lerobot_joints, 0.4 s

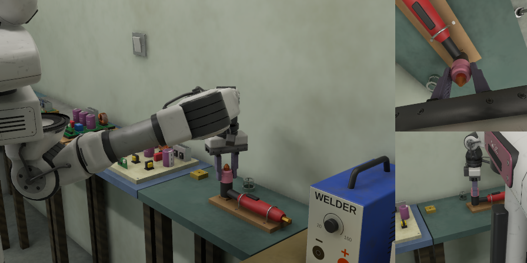R joints 32 110 -99 96 -71 79 158, 750 148 906, 1 0 -100, -99 11 -1, 35. Torso joints 588. Camera 139 -1044 1467, 38 87 -31, 91 -41 -2
{"j1.pos": 31.6, "j2.pos": 109.9, "j3.pos": -99.3, "j4.pos": 96.3, "j5.pos": -71.1, "j6.pos": 78.9, "j7.pos": 157.6, "grip.pos": 32, "t1.pos": 587.7}

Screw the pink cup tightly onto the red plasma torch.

{"j1.pos": 31.5, "j2.pos": 110.7, "j3.pos": -100.0, "j4.pos": 96.3, "j5.pos": -70.3, "j6.pos": 78.2, "j7.pos": 166.2, "grip.pos": 42, "t1.pos": 587.6}
